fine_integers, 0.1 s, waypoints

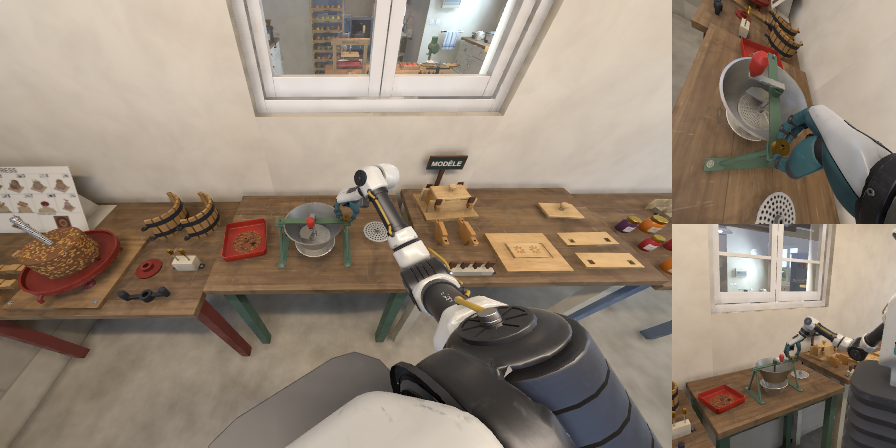R 547 -352 185, 0 0 -100, 82 58 0, 22, tips 14 29 124, 24 65 125, 5 66 126, -10 40 62, -21 39 56. Base. Head -29 47. Camera 61 -41 760, 60 -33 -73, -48 -87 0
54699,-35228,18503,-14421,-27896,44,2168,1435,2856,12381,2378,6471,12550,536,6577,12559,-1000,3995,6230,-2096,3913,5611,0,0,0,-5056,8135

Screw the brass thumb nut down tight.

54638,-35301,18467,-20419,-23835,31,668,1704,4938,11714,2182,5257,12183,541,5311,12095,-1000,3995,5930,-2006,3994,5417,-26,-16,-6,-4979,8147
